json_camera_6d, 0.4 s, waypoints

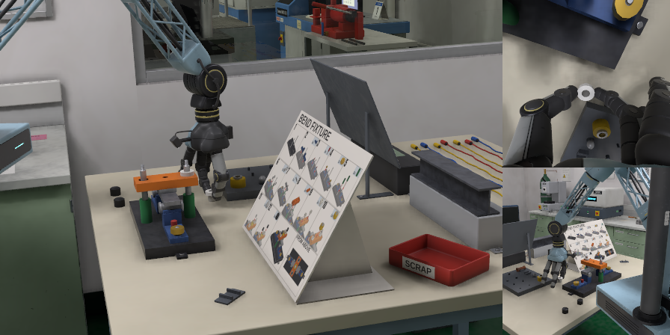R -99 53 2011, 5 96 27, -49 -22 85, 26, tips 0 -27 176, 30 113 167, 0 23 178, -30 112 167. Base. Camera 642, -4 -96 -27
{"arm": {"position": [-0.099, 0.053, 2.011], "rotation": [-0.872, 0.171, -0.459, -0.488, -0.216, 0.846], "gripper": 0.026, "thumb": [0.000, -0.027, 0.176], "index": [0.030, 0.113, 0.167], "middle": [0.000, 0.023, 0.178], "ring": [-0.030, 0.112, 0.167]}, "base": [0.000, 0.000, 0.000]}

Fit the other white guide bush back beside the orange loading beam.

{"arm": {"position": [-0.124, -0.009, 1.964], "rotation": [-0.892, 0.159, -0.423, -0.450, -0.230, 0.863], "gripper": 0.011, "thumb": [0.000, -0.019, 0.174], "index": [0.030, 0.106, 0.171], "middle": [0.000, 0.012, 0.174], "ring": [-0.030, 0.099, 0.175]}, "base": [0.000, 0.000, 0.000]}
